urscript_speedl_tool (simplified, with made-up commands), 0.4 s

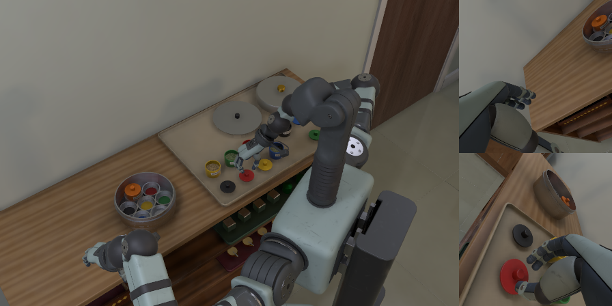R 63 1261 1099, 0 100 0, -97 0 -23, 26, tips 13 20 105, 20 59 105, 6 59 105, -9 34 55. L -284 1069 615, 0 100 -1, 82 -1 -58, 81, tips 13 10 103, 18 -89 104, 3 -89 105, -11 -90 102. Base. Camera 1310, 0 73 68, 100 0 0

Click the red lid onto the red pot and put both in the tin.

right: speedl(in_tool([0.000, 0.007, -0.001, 0.00, 0.00, 0.00]), a=5)
right: rq_move(172)
right: set_thumb([0.000, 0.000, 0.000])
right: set_index([0.000, 0.000, 0.000])
right: set_middle([0.000, 0.000, 0.000])
right: set_ring([0.000, 0.000, 0.000])
left: speedl(in_tool([0.000, 0.000, 0.000, 0.00, 0.00, 0.00]), a=5)
left: rq_move(0)
left: set_thumb([0.000, 0.000, 0.000])
left: set_index([0.000, 0.000, 0.000])
left: set_middle([0.000, 0.000, 0.000])
left: set_ring([0.000, 0.000, 0.000])
set_base([0.000, 0.000, 0.000])
